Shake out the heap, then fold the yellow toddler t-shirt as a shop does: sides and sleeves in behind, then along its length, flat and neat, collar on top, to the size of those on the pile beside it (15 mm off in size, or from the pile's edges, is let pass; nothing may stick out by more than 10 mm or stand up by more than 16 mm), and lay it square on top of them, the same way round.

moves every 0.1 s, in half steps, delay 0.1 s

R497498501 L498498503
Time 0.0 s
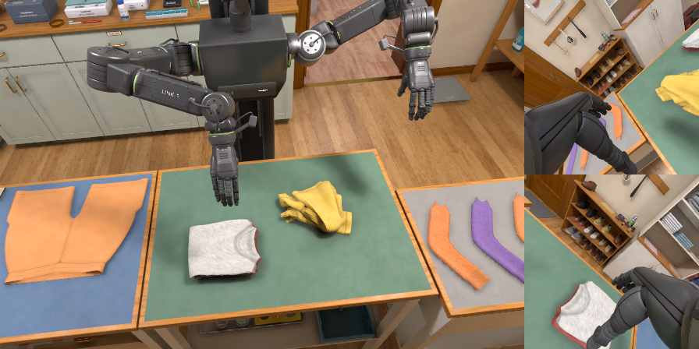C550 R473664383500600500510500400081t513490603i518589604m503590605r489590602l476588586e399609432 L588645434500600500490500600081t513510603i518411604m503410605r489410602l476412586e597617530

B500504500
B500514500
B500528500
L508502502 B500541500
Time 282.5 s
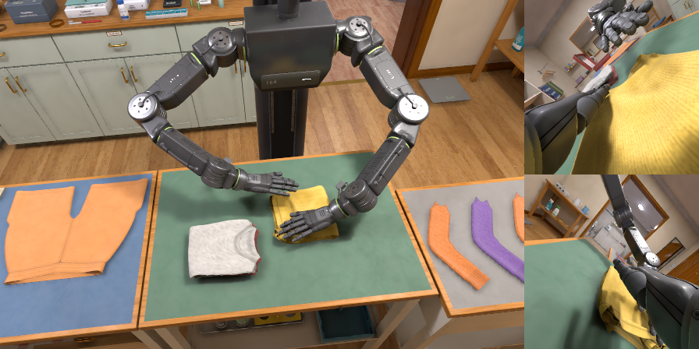C550 R496710410537593500593463503024t546587563i522618585m504629586r486621582l466604570e404660454 L521721383472596493593529522025t546413562i522379581m504371586r485378582l466397571e597663446

L483512502498500508500
L484510500498500508500
L488506500
Ri500499500
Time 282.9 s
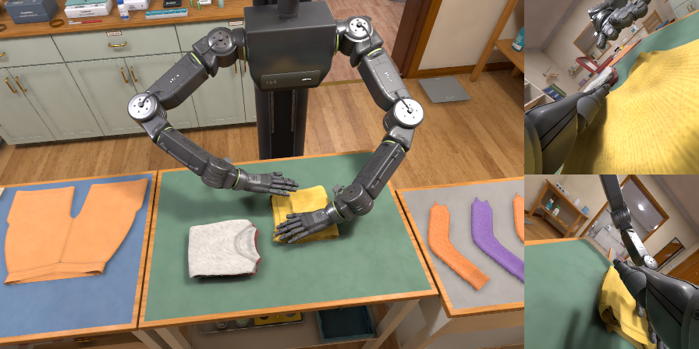C550 R496710410537593500593463503024t546587563i522618585m504629586r486621582l466604570e404660454 L517723383467594493592534522025t546413562i522379581m504371586r485378582l466397571e594667446

Ri500502497
hold
hold
R494510503
R485520503
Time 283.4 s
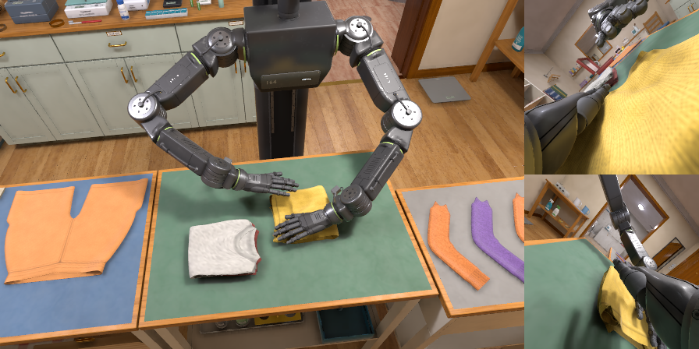C550 R496710410537593500593463503024t546587563i522618585m504629586r486621582l466604570e404660454 L517723382466594492591535522025t546413562i522379581m504371586r485378582l466397571e594668446

R480528503
R481530501502498501500
R486532501
R488532500
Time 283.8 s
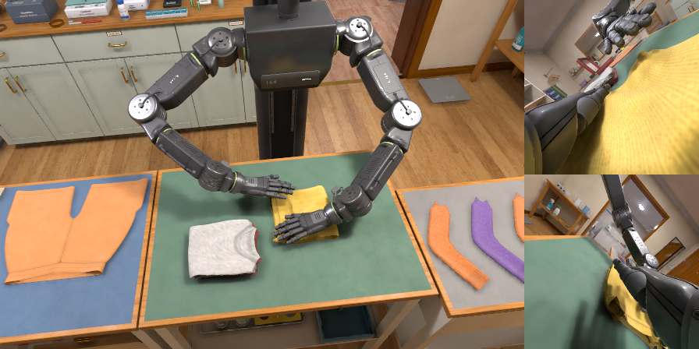C550 R493714410537593501593463503024t546587563i522618585m504629586r486621582l466604570e403662455 L517723382466594492591535522025t546413562i522379581m504371586r485378582l466397571e594668446

R492532502500500500500e504510500
R495534502
R496536503
R499534502
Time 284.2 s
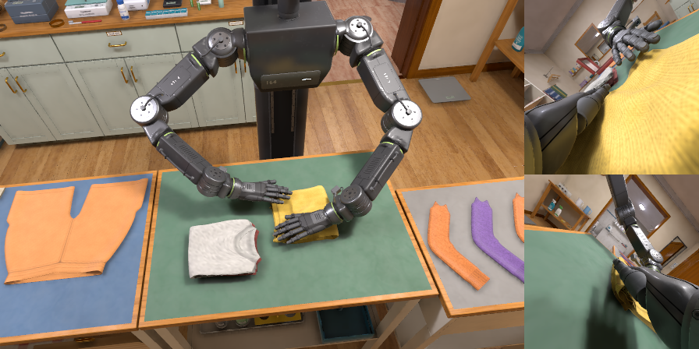C550 R491720410537593502593462503024t546587563i522618585m504629586r486621582l466604570e404664456 L517723382466594492591535522025t546413562i522379581m504371586r485378582l466397571e594668446

R499524502
hold
R501502503
Ri500499500
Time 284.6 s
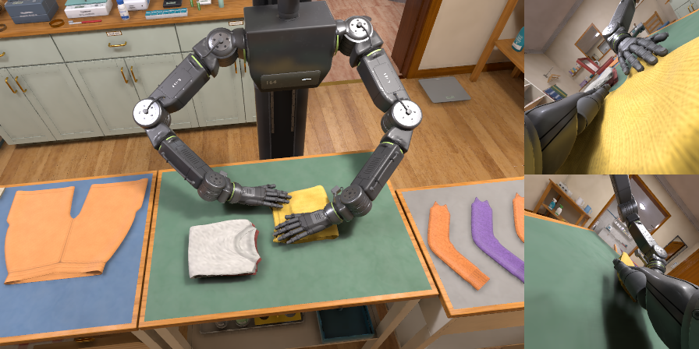C550 R491725410537593502593462503024t546587563i522618584m504629586r486622582l466604570e405667456 L517723382466594492591535522025t546413562i522379581m504371586r485378582l466397571e594668446

Ri500502497
hold
R501500503 L501502503
R501504503 L501506503
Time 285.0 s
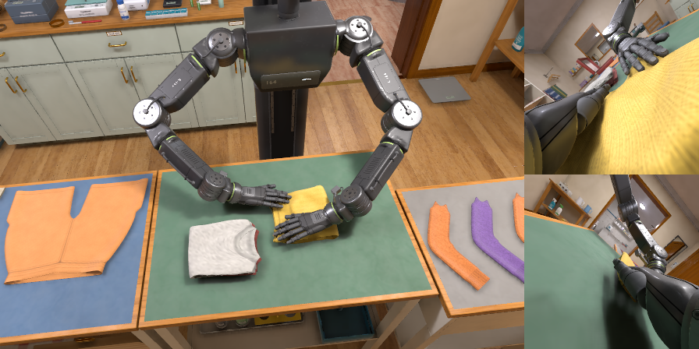C550 R491725410537593502593463503024t546587563i522618585m504629586r486622582l466604570e405667456 L517724382466594492591535522025t546413562i522379581m504371586r485378582l466397571e594668446

R501508503 L501508503
R502510501 L501510503
R500510500 L501512503
R500510500500502500500i501500500 L501512503
